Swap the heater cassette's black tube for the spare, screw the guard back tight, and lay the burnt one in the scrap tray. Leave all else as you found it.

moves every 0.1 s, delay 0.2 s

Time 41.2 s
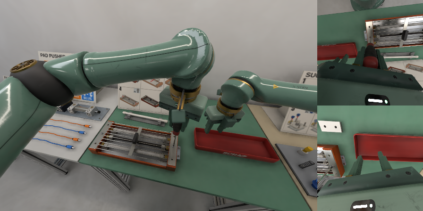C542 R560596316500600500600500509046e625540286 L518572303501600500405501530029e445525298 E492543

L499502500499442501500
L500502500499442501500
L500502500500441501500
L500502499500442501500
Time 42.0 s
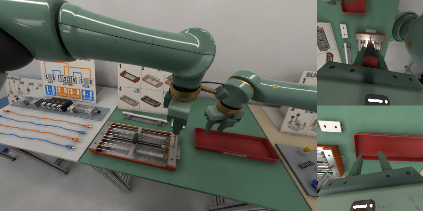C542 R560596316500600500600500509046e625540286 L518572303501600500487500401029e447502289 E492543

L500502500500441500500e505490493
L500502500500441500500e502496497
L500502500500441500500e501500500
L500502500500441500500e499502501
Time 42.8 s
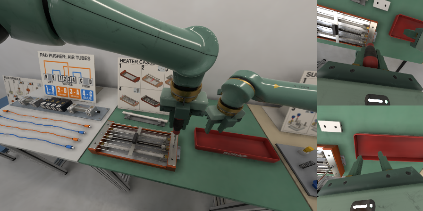C542 R560595316500600500600500509046e625539285 L518572303500600499600500505029e450496285 E492543

L500493500501513500500
L500493500500538500500
L500497499500552500500
L500499499500558500500
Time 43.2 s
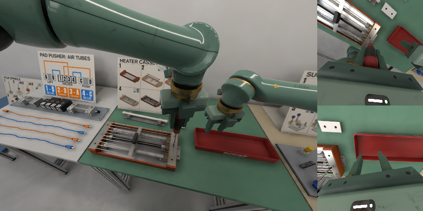C542 R560595316500600500600500509046e625539285 L518570303500600500600500497029e448500288 E492543

L500500499500559500500
L499500499500559500500
L499500499500559501500
L500500499500559501500
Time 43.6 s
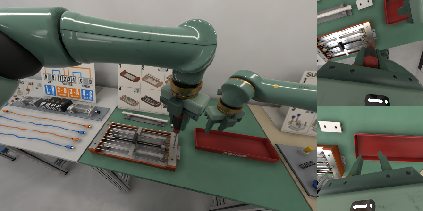C542 R560595316500600500600500509046e625539285 L518569303501600500560499420029e445512294 E492543

L501500499500559500500e502529508
L500499499500559500500
L500500499500559500500
L500500499500559500500
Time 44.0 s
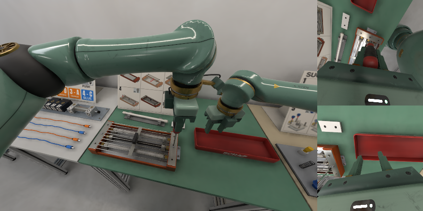C542 R560596316500600500600500509046e625539285 L518569303500600500465500406029e446524297 E492543

L500500499501559500500
L500500499501558500500
L500499499500558500500e505514501
L500499499500559500500e502505500
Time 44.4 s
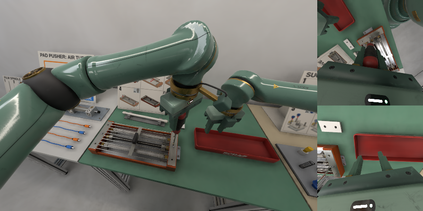C542 R560596316500600500600500509046e625539286 L518569303500600500405500469029e448534298 E492543

L500500499500560500500e501500500
L500500499500559500500e500499500
L500499499500558500500e500499500
L500499499500559500500e500499500
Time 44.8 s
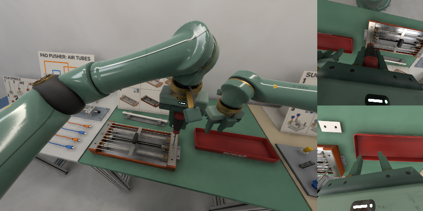C542 R560596316500600500600500509046e625539286 L518569303500600500416500554029e448536298 E492543

L500499499500556500500e500500500
L500500500500534500500e499499500
L500501500500512500500
L500505499
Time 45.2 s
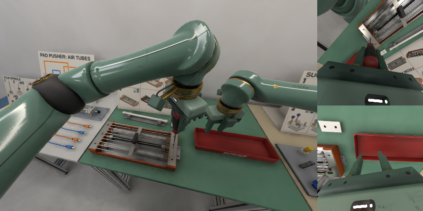C542 R560596316500600500600500509046e625539285 L518569303500600500464500593029e448535298 E492543

L500507499
L500505499
hold
hold
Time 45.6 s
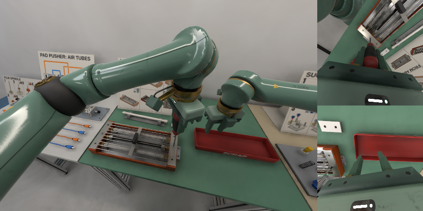C542 R560596316500600500600500509046e625539286 L518571303500600500466500594029e448537299 E492543

hold
L499502500500476500500
L499502500500451500500
L500502500500443500500
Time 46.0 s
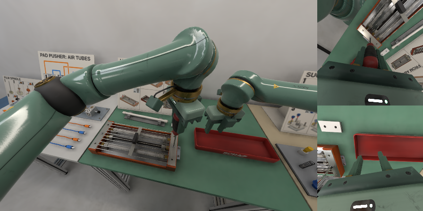C542 R560596316500600500600500509046e625539286 L518571303501600500453500588029e447535299 E492543

L500502500500442501500
L500502501499442501500
L499502501499442501500
L499502500500441501500
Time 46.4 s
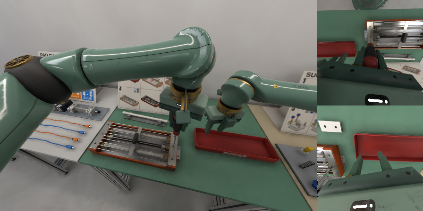C542 R560596316500600500600500509046e625539286 L518571303501600500401501512029e445523297 E492543

L499502499500442501500
L499502500500441501500
L499502500500441501500
L500502500500441501500
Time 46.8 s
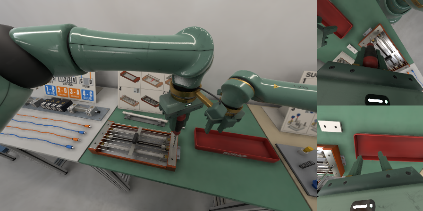C542 R560596316500600500600500509046e625539286 L518571303501600500420501441029e445512294 E492543

L500502500500442501500
L500502500500441500500
L499502500500442500500
L500502500500441500500e507485490
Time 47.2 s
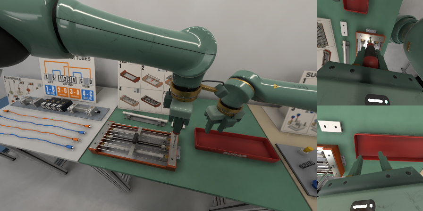C542 R560596316500600500600500509046e625539286 L518572303501600500505500400029e448501288 E492543

L500502500500441500500e504495496
L500502500500442500500e501500500
L500502500500441500500e500500500
L500502500500442499500e500501501
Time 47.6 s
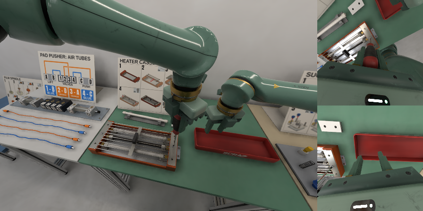C542 R560595316500600500600500509046e625539286 L518571303500600500573500431029e450497285 E492543

L500502500500442499500e499503502
L500502500500442499500e500500500
L500501500500447499500e499501501
L500497500500479499500e495508506
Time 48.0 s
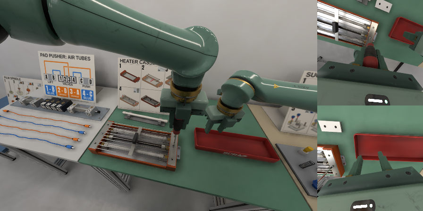C542 R560595316500600500600500509046e625539286 L518571303500600500599500511029e450496285 E492543

L500492500500513500500
L500492500500538500500
L500497499500552500500
L500500499500559500500
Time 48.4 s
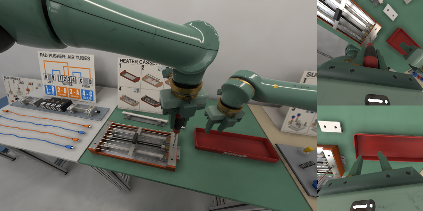C542 R560595316500600500600500509046e625539285 L518569303500600500600500493029e448501288 E492543

L500500500500559500500
L500500499500558500500
L500500499500558500500
L500500499500559500500e502531510
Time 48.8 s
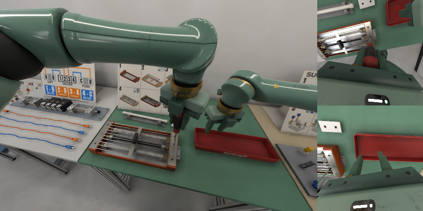C542 R560595316500600500600500509046e625539285 L518569303500600500557499418029e445512294 E492543

L500500499501559500500
L500500499501558500500
L500499499500558501500
L500499499500560501500
